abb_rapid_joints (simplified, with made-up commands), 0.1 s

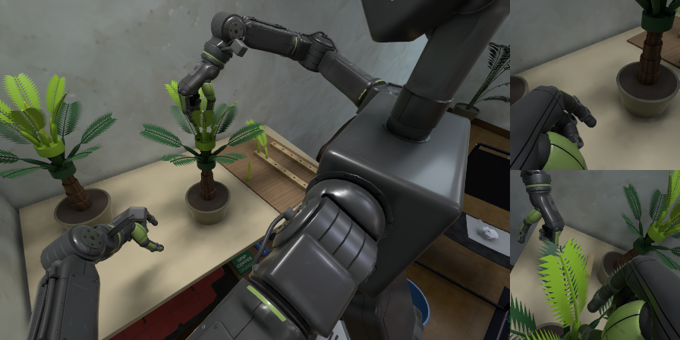R joints 100 24 -80 92 104 -69 9, 454 31 412, -17 1 -99, 45 89 -7, 7, tips 16 32 124, 16 62 126, 6 44 73, -10 41 65, -22 39 59. L joints 21 75 -34 111 105 -47 -3, 396 253 208, -23 -45 -87, -88 47 -1, 40, tips 15 -9 124, 15 -85 125, 7 -43 74, -10 -40 66, -21 -39 59. Torso joints 446. Base. Camera 30 416 745, 40 -64 -66, -80 -59 9
T_ROB_R: MoveAbsJ [100.0,24.5,-80.4,91.9,103.9,-69.3,9.0], v10, fine, tool0;
T_ROB_R: g_MoveTo 6.6;
T_ROB_R: Set_thumb [15.6,31.5,123.8];
T_ROB_R: Set_index [15.6,62.5,125.7];
T_ROB_R: Set_middle [6.3,43.9,72.8];
T_ROB_R: Set_ring [-10.0,40.5,65.4];
T_ROB_R: Set_little [-21.6,39.4,59.2];
T_ROB_L: MoveAbsJ [21.5,75.2,-34.0,111.2,105.0,-47.2,-3.4], v10, fine, tool0;
T_ROB_L: g_MoveTo 40.2;
T_ROB_L: Set_thumb [15.1,-8.7,124.4];
T_ROB_L: Set_index [14.8,-84.6,125.3];
T_ROB_L: Set_middle [6.6,-43.2,74.2];
T_ROB_L: Set_ring [-9.7,-39.8,66.5];
T_ROB_L: Set_little [-21.3,-39.0,59.4];
Set_torso [445.9];
Set_base [0.0,0.0,0.0];

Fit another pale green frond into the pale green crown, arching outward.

T_ROB_R: MoveAbsJ [100.0,25.5,-80.4,92.6,103.7,-69.4,9.6], v40, fine, tool0;
T_ROB_R: g_MoveTo 6.5;
T_ROB_R: Set_thumb [15.5,31.7,123.8];
T_ROB_R: Set_index [15.5,62.5,125.7];
T_ROB_R: Set_middle [6.6,44.0,73.2];
T_ROB_R: Set_ring [-10.0,39.7,65.8];
T_ROB_R: Set_little [-21.5,39.1,59.4];
T_ROB_L: MoveAbsJ [21.4,75.3,-34.0,111.3,105.0,-47.2,-3.4], v30, fine, tool0;
T_ROB_L: g_MoveTo 40.4;
T_ROB_L: Set_thumb [14.9,-8.1,124.4];
T_ROB_L: Set_index [14.7,-84.5,125.3];
T_ROB_L: Set_middle [6.6,-43.2,74.3];
T_ROB_L: Set_little [-20.9,-38.9,59.2];
Set_base [-1.1,-1.8,0.8];
